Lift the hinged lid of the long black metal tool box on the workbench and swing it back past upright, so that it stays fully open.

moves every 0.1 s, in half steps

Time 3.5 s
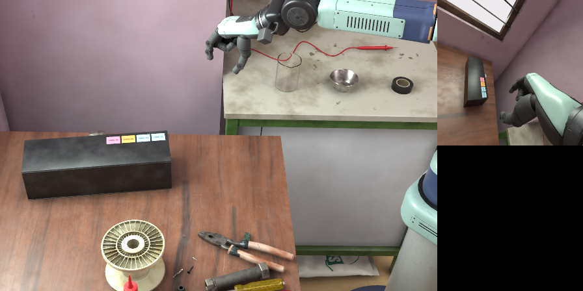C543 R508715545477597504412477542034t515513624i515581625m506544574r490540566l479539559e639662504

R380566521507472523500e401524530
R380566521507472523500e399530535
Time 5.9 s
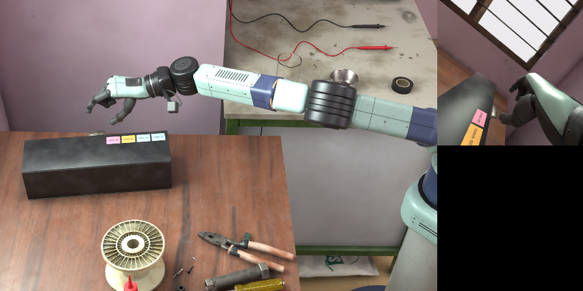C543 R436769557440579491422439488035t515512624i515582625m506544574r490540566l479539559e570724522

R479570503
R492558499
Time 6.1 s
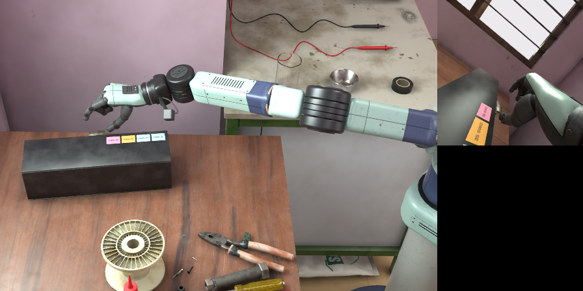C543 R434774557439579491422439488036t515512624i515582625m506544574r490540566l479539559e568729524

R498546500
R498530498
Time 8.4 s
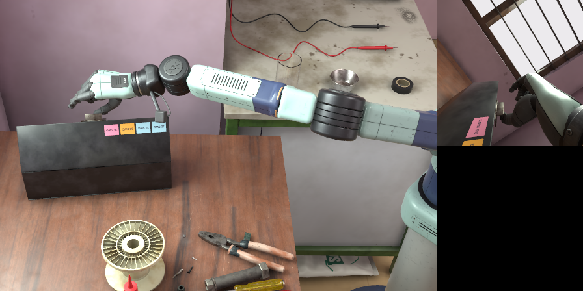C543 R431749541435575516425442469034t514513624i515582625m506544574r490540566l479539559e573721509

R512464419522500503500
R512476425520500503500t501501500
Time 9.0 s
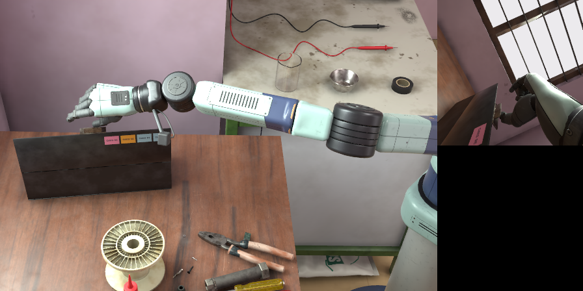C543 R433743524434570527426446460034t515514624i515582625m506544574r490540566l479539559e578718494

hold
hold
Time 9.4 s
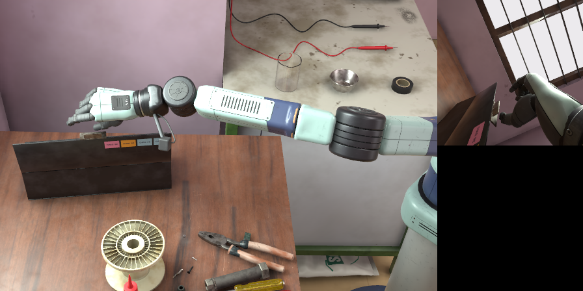C543 R434743521433569529427446458035t515513624i515582625m506544574r490540566l479539559e579718493

Rt500492500i500508500
R500498500i500507500
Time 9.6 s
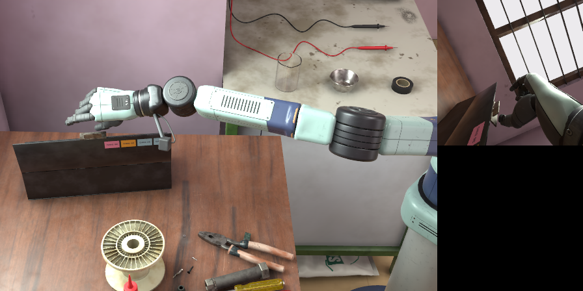C543 R434743521433569529427446458044t515507624i515587625m506544574r490540566l479539559e579718493

R500496500t500496500
R500492500498500500500
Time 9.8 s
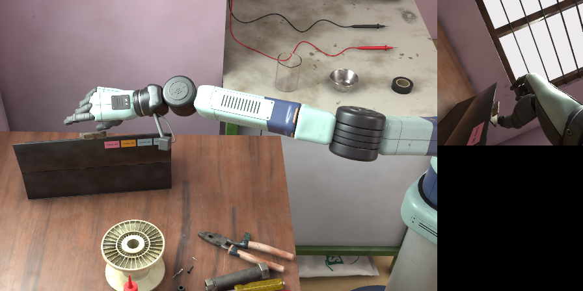C543 R434743521433569528427446458047t515505624i515589625m506544574r490540566l479539559e579718493

R500488500496500499500
R500478500494500499500
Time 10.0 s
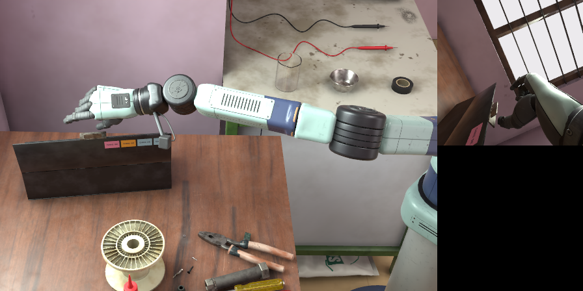C543 R434742521434569528426446459047t515504624i515589625m506544574r490540566l479539559e579718493

R502466502490500499500e504478513
R510446503484500498500e508466515
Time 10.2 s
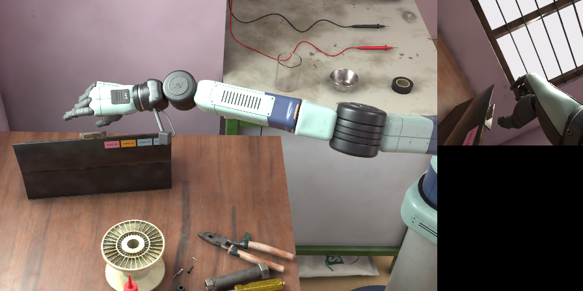C543 R434739521434570526426445461047t515504624i515589625m506544574r490540566l479539559e579716494

R520428505478500497500e514454514
R536410505472500496500e527440508
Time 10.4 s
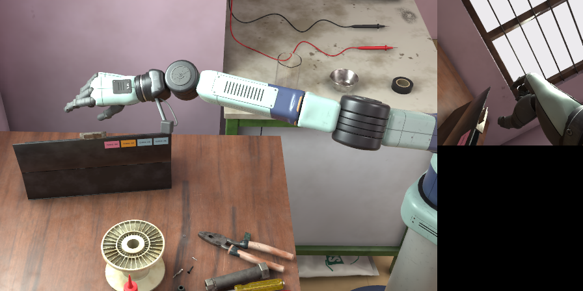C543 R436733521434573521426443464047t515504624i515589625m506544574r490540566l479539559e580713495

R552404505468500496500
R564414504468500496500
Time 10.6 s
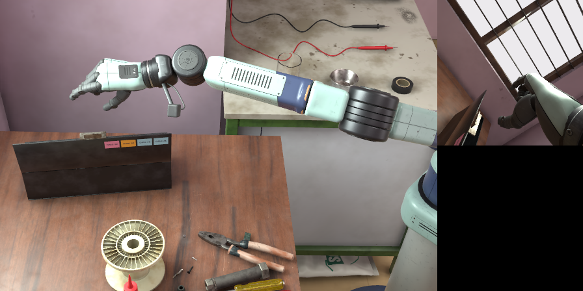C543 R441724521435575514425441470047t515504624i515589625m506544574r490540566l479539559e583707496

R568432505472500494500
R560454506478500495500
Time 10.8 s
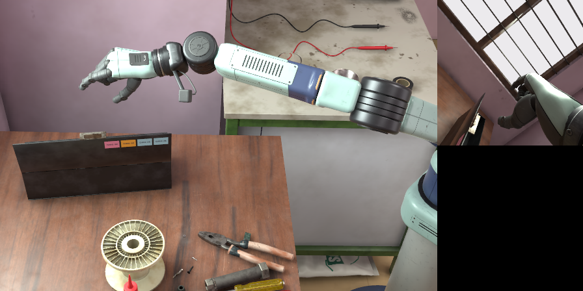C543 R445720522436576509425440474047t515504624i515589625m506544574r490540566l479539559e588701495

R548468504484500496500
R528484502490500499500
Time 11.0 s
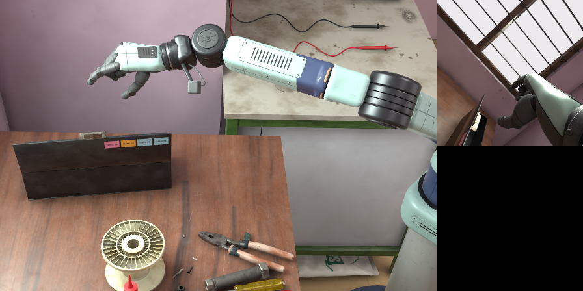C543 R450716522437578504424439478047t515504624i515589625m506544574r490540566l479539559e591697494

hold
hold
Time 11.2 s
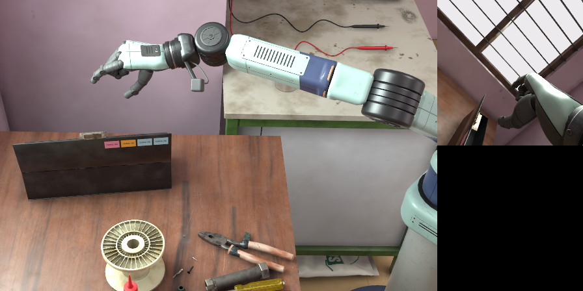C543 R451716522437578503424439478047t515504624i515589625m506544574r490540566l479539559e592695493

R500500500
hold
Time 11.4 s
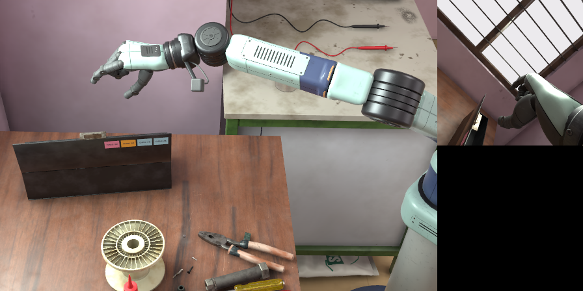C543 R451716522437578503424439478047t515504624i515589625m506544574r490540566l479539559e593695493

hold
hold
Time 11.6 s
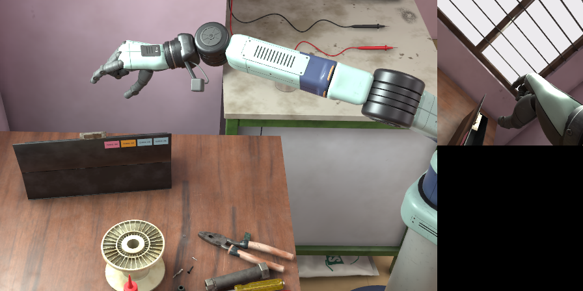C543 R451716522437578503424439478047t515504624i515589625m506544574r490540566l479539559e593695493

hold
hold
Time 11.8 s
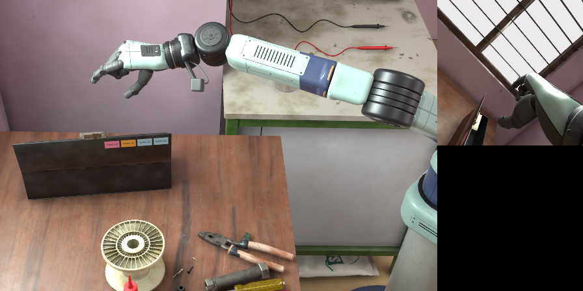C543 R451716522437578503424439478047t515504624i515589625m506544574r490540566l479539559e592695493

done
